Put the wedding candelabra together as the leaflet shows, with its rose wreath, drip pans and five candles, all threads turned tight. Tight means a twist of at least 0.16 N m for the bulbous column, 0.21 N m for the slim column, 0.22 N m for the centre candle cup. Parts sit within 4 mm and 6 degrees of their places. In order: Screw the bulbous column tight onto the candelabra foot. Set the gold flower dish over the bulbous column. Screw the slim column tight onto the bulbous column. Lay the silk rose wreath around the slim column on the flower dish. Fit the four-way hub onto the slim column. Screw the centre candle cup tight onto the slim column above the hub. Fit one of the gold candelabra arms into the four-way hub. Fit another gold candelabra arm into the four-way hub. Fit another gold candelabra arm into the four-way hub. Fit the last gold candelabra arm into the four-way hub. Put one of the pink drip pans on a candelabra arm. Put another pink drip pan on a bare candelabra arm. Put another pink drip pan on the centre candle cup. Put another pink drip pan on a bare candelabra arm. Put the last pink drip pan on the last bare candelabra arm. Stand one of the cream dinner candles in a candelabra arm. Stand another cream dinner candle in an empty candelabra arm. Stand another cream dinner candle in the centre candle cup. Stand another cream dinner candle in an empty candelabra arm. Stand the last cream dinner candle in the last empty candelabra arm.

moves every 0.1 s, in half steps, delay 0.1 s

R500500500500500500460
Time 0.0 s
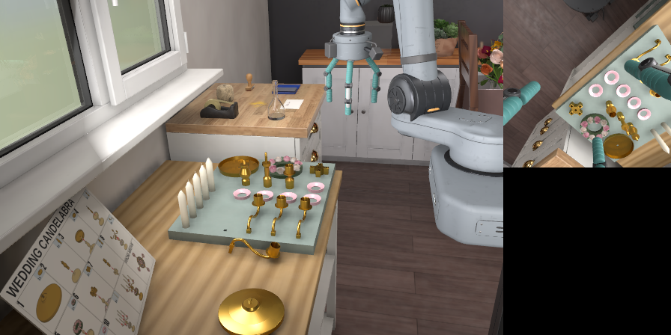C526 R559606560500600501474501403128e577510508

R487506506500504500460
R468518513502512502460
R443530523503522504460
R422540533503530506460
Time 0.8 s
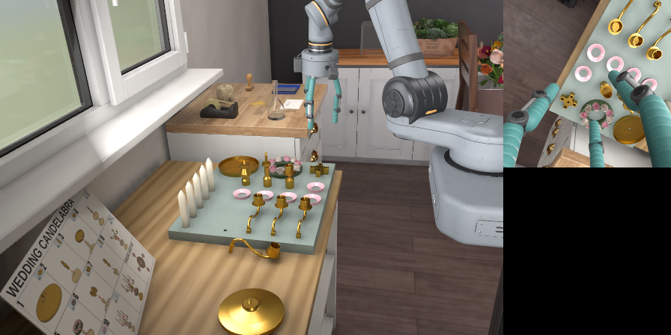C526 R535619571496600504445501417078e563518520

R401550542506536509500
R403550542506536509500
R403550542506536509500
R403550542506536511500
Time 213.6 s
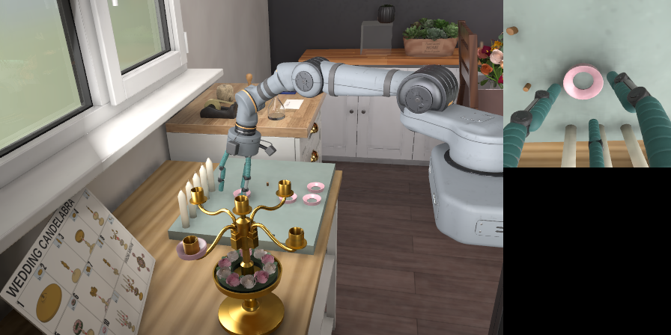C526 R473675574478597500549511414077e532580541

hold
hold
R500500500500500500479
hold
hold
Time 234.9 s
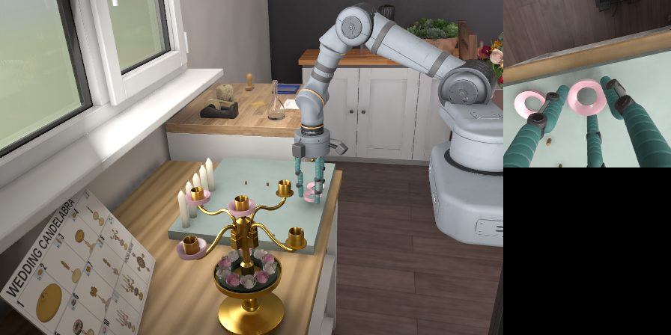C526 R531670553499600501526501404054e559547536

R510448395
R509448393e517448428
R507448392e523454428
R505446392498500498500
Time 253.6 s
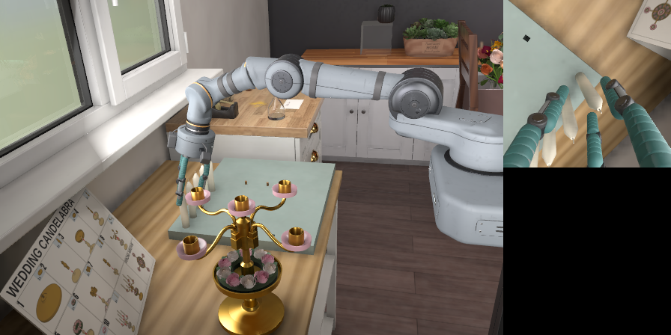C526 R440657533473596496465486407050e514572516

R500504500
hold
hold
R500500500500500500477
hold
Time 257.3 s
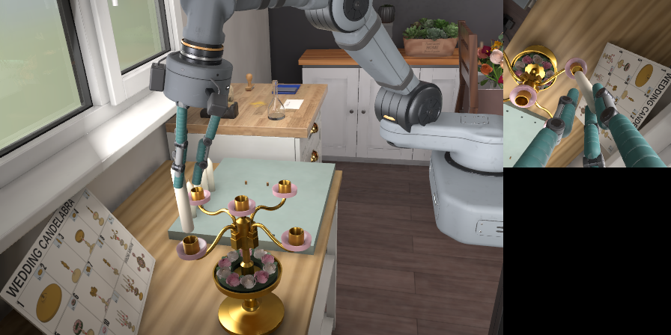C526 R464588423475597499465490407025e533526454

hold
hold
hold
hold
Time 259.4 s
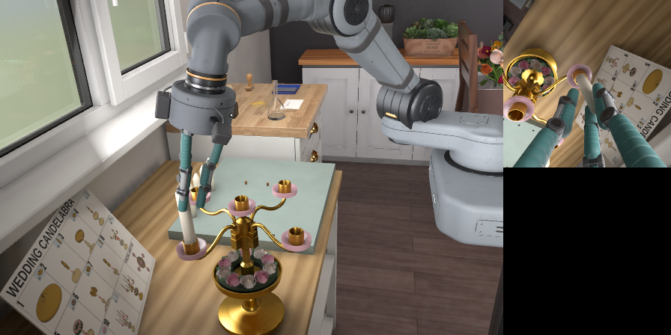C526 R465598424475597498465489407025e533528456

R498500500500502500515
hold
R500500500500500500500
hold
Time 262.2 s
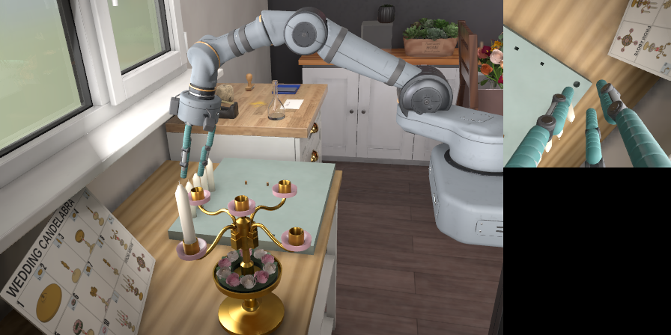C526 R448630521474597498460487409040e524547509

R480560602500502502500
R481562584
R485562561501502504500
R491552530
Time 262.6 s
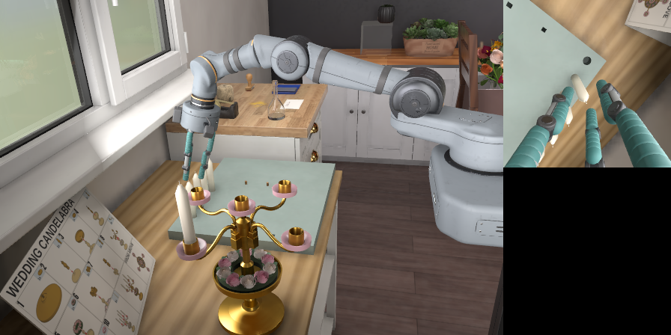C526 R445643543474596497459486410040e517564520

R495536509
R496518499
hold
hold
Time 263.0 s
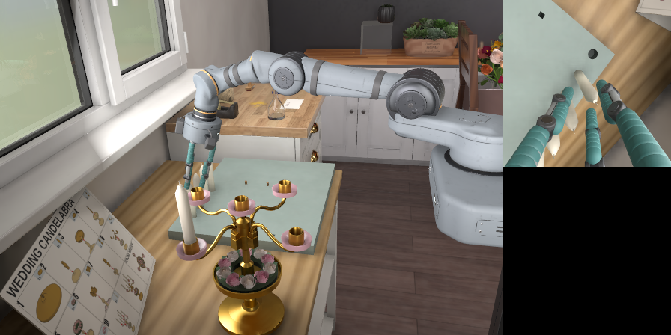C526 R444652547472596498458486410040e516572522

hold
R500516500
R500532500
R500536500
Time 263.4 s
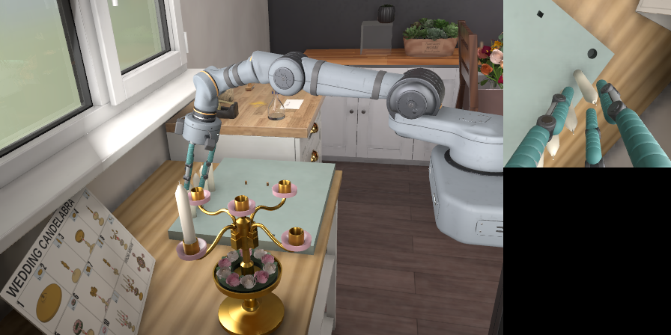C526 R444653546472596498458486410040e516572522

R498526502
R500514500
R500504500
hold
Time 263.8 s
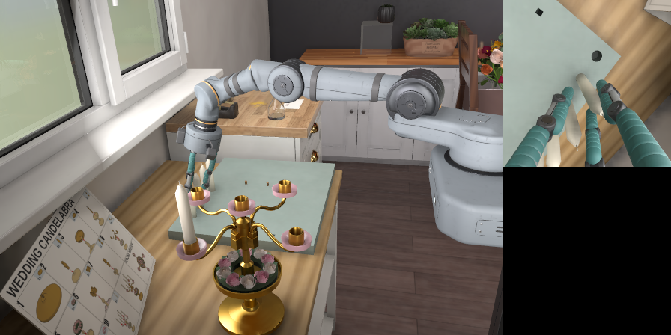C526 R444659547472596498458486410040e516576522

hold
hold
R500500500500500500477
hold
hold
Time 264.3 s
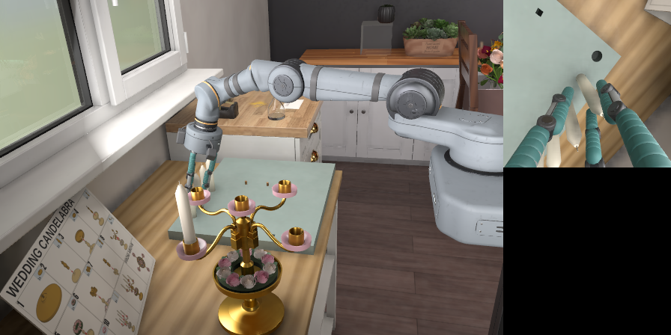C526 R444659547472596498458486410038e516576522

hold
hold
hold
R500496500
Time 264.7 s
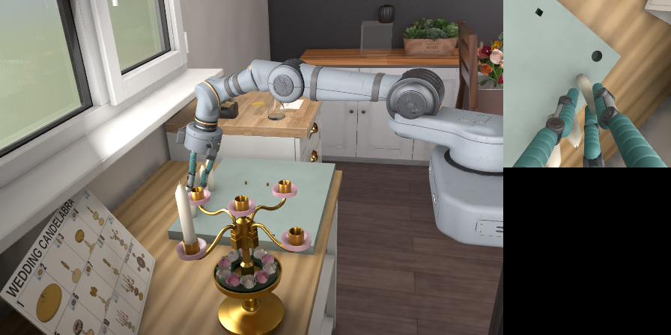C526 R444659547472596498458486410025e516576522

R500478500
R500458498
R504444487
R507440470500498498500e513450490
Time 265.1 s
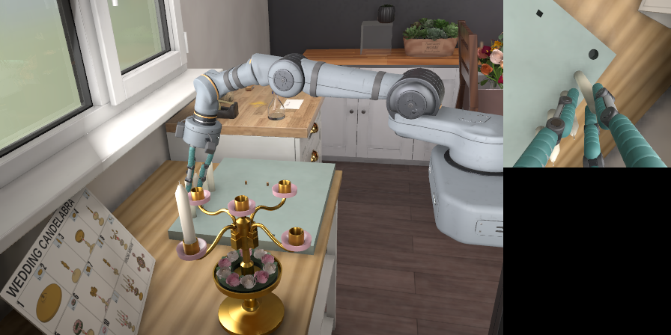C526 R444653546472596498458486410025e516573522

R514432447500494498500
R521426428500492498500
R523422417500490498500
R523420413497490496500
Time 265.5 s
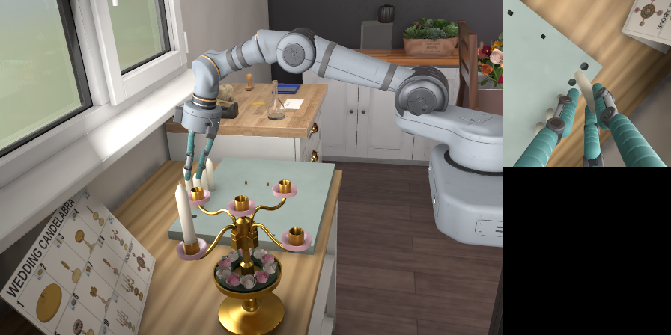C526 R447638534472596498462487408025e521557517

R523420413497492496500
R523422413497492496500
R523420413497490496500
R521420414497490496500
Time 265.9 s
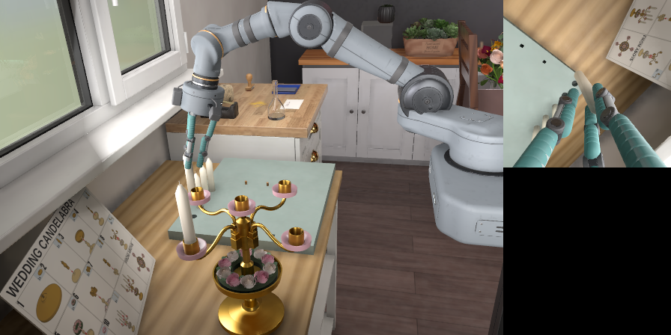C526 R452620515473596495468486406025e528542508

R521420414498490498500
R521420414498490498500
R521420416499492496500
R520420412499492496500
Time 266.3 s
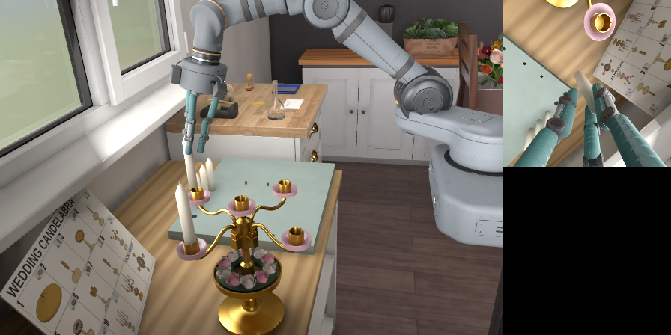C526 R456602497475596492475485404025e533531499

R520422412498490498500
R519426416498490498500
R516452433500492498500
R511484452500496498500
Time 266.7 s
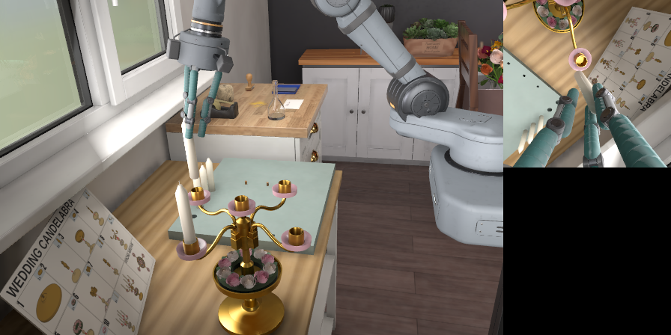C526 R461586478476596490481485403025e537524489

R504514475
R501526492
R500518500
hold
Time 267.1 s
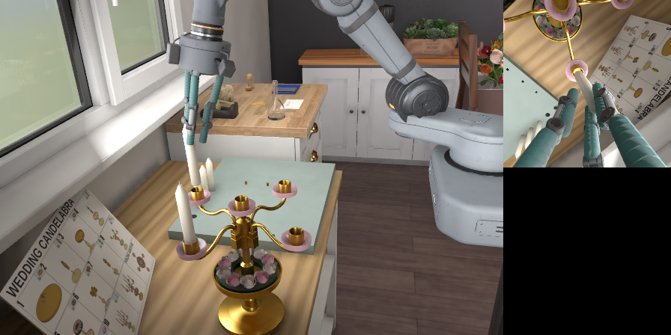C526 R462589474477597490482485403025e537523486

hold
R500500500
R498504500
R498508500
R500510498e501508504
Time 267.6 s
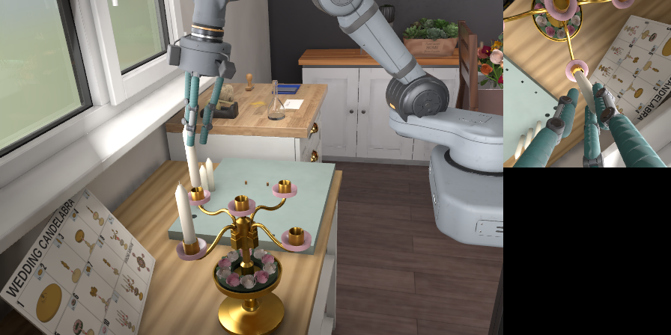C526 R462589474477597489482485403025e537523486

R500512498
R500510502
R500510500
R500510500500498502500
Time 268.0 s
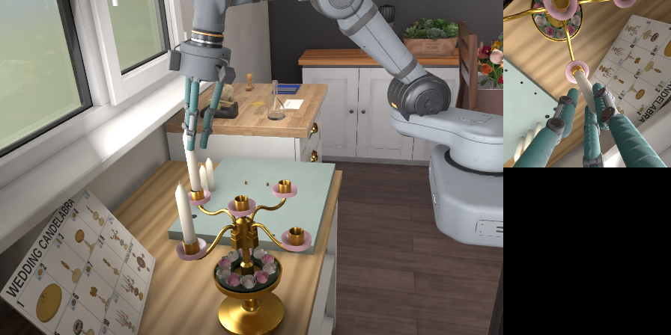C526 R461592474477597489482485403025e537525487

R500510500
R502508500
R500510500
R500510500
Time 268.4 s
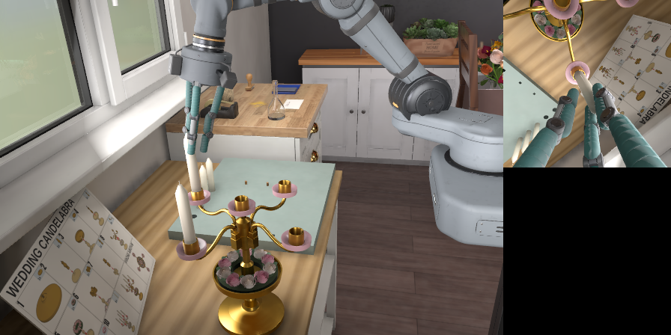C526 R462594474476597489483485403025e538525487

R500510500
R500510500
R500510500
R500510500
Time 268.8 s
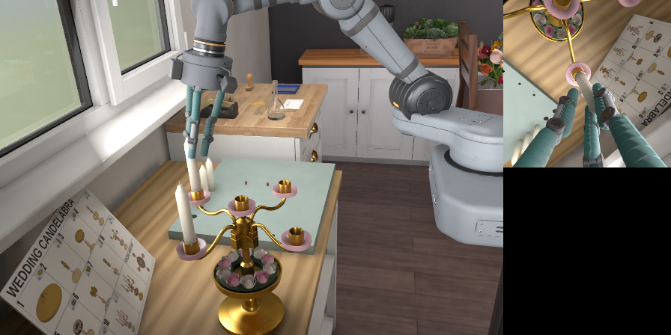C526 R462596474476597489483485403025e538525488

R500508500
hold
R500502500
hold
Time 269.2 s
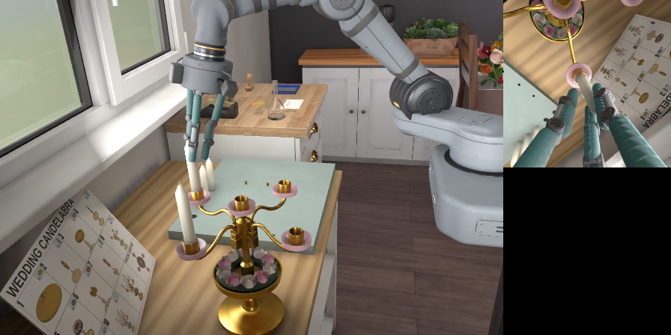C526 R461598474476597489483485403025e538525488

hold
R500500500500500500515
hold
hold
hold
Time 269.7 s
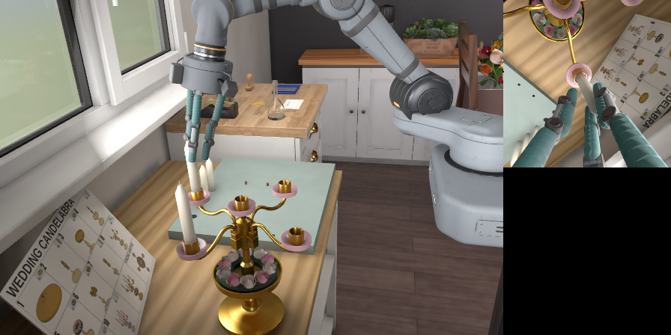C526 R461598474476597489483485403030e538525488

hold
hold
R500496500
R500478500
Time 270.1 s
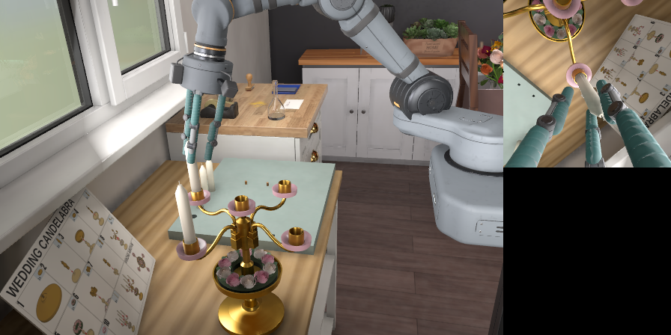C526 R462598474476597489483485403040e538525488

R500456500
R500432500
R497422507
R490452540504498499500
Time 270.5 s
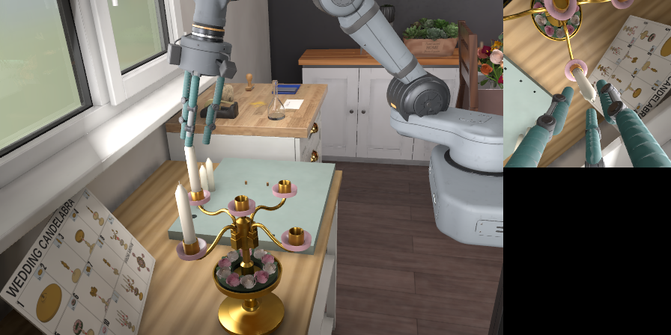C526 R462586474476596489483485403040e538524487

R482496576509496503500
R479538596511496502500
R479562598511496502500
R478572595511496504500
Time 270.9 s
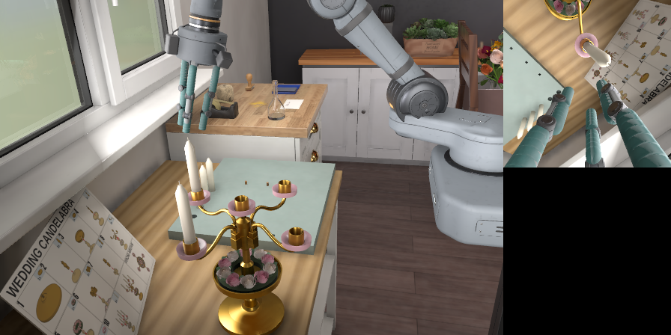C526 R458588490475597494486491401040e535525491

R480572592513496504500
R480572592513496504500e488534540
R478572595511496504500e487540545
R478572595511496504500
